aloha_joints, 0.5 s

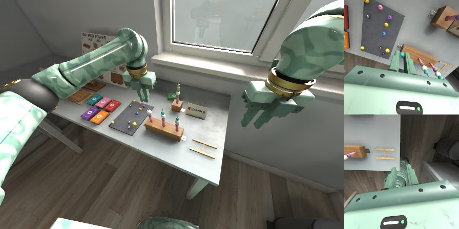R joints 136 47 -108 121 -100 102 -142, 440 -188 212, 0 1 -100, 0 -100 -1, 26. L joints 95 34 -70 91 129 -131 97, 572 185 147, 2 0 -100, -9 -100 0, 13. Torso joints 205. Base. Camera 205 11 475, 66 9 -74, 14 -99 0
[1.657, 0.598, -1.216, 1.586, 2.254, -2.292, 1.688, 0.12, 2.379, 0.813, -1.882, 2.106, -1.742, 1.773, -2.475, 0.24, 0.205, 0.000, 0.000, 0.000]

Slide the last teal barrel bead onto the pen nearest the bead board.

[1.772, 0.602, -1.277, 1.727, 2.412, -2.313, 1.877, 0.08, 2.381, 0.813, -1.881, 2.107, -1.742, 1.774, -2.475, 0.24, 0.204, 0.000, 0.000, 0.000]
